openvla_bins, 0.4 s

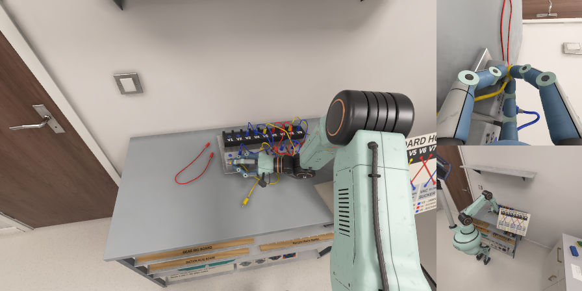R 70 73 757, -94 1 35, -8 -98 -20, 8, tips 0 -12 147, 8 5 146, -11 8 147. Base. Camera 1523, 0 -68 -74

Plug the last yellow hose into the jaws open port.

128 120 115 88 113 99 0 128 129 127 127 127 128 129 127 127 128 128 128
